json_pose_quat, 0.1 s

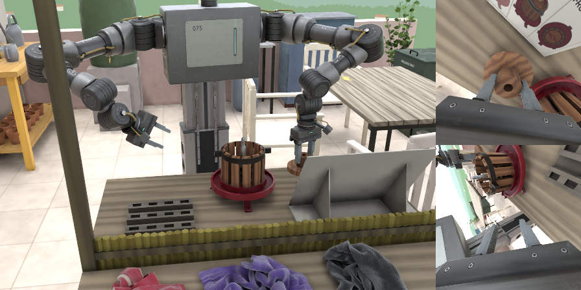R 353 -234 254, -39 71 -58, 28 -51 -81, 47. L 394 265 135, 1 -1 -100, 33 -94 1, 49. Base. Camera 1662 -349 802, -89 21 -41, 23 97 -2
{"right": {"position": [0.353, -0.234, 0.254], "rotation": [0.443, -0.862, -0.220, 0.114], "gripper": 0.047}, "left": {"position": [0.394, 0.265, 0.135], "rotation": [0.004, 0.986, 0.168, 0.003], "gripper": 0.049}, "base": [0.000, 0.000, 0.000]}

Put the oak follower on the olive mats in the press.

{"right": {"position": [0.353, -0.235, 0.253]}, "left": {"position": [0.389, 0.251, 0.189], "rotation": [0.001, 0.980, 0.198, 0.000], "gripper": 0.040}}
